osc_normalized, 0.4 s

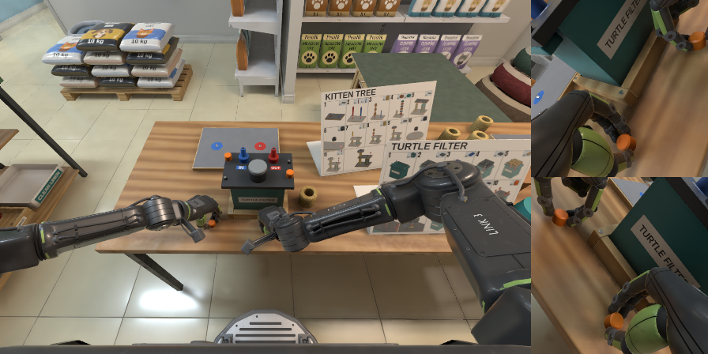R 395 -6 19, 0 0 -100, 92 38 0, 15, tips 15 29 124, 24 58 125, 6 60 125, -10 40 61, -21 39 55. L 429 175 19, 0 -1 -100, -82 58 0, 15, tips 15 -30 124, 24 -61 125, 6 -59 125, -10 -41 61, -21 -40 55. Base. Head 0 52. Camera 98 1 682, 61 0 -79, 0 -100 0

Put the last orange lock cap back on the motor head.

[-0.002, 0.000, 0.208, 0.000, 0.000, 0.000, 1.00, -0.001, 0.007, 0.004, 0.000, 0.000, 0.000, 0.000, 0.000, 0.000, 0.000, 0.000, 0.000, 0.000, 0.000, 0.000, 0.001, 0.001, 0.210, 0.000, 0.000, 0.000, 0.99, 0.000, 0.000, 0.000, 0.000, 0.000, 0.000, 0.000, 0.000, 0.000, 0.000, 0.000, 0.000, 0.000, 0.000, 0.000, 0.000, 0.000, 0.000, 0.000, 0.000]
